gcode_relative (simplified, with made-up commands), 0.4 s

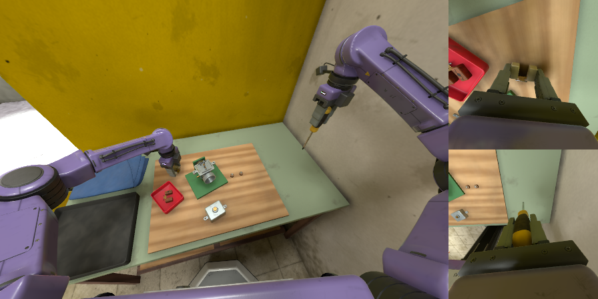R 528 -360 328, 0 0 -100, 31 -95 0, 30. L 568 208 31, 0 0 -100, 97 -25 0, 50. Base. Camera 129 -6 641, 67 -4 -74, -7 -100 0

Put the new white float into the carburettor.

T1 G91 G1 X0.0 Y0.0 Z0.0 A0.0 B0.0 C0.0 S0.0
T2 G91 G1 X-0.3 Y0.1 Z27.1 A0.0 B0.0 C0.0 S47.6
